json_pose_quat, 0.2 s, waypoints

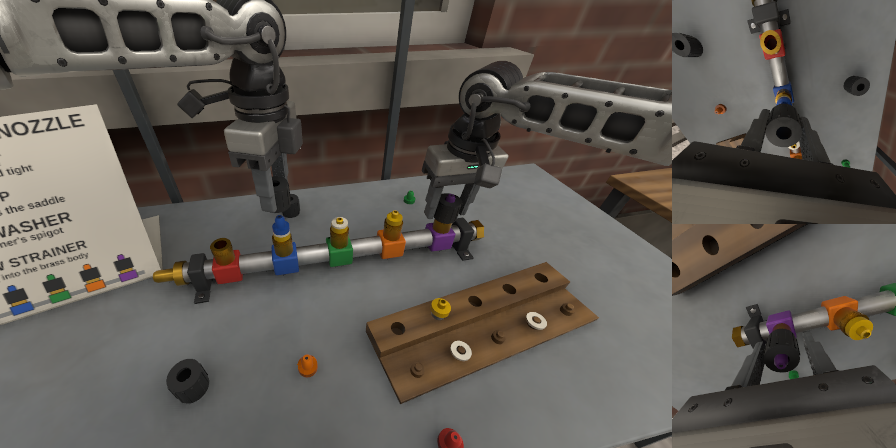R 531 -238 923, 8 1 -100, -10 100 0, 52. L 497 56 995, 0 0 -100, 95 -31 0, 40. Base. Camera 124 -7 1249, 76 -6 -65, -8 -100 0
{"right": {"position": [0.531, -0.238, 0.923], "rotation": [0.041, -0.048, 0.998, 0.001], "gripper": 0.052}, "left": {"position": [0.497, 0.056, 0.995], "rotation": [0.002, -0.810, -0.586, 0.000], "gripper": 0.040}, "base": [0.000, 0.000, 0.000]}

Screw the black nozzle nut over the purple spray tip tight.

{"right": {"position": [0.530, -0.238, 0.923], "rotation": [0.001, -0.109, 0.994, 0.000]}, "left": {"position": [0.497, 0.057, 0.995], "gripper": 0.034}}
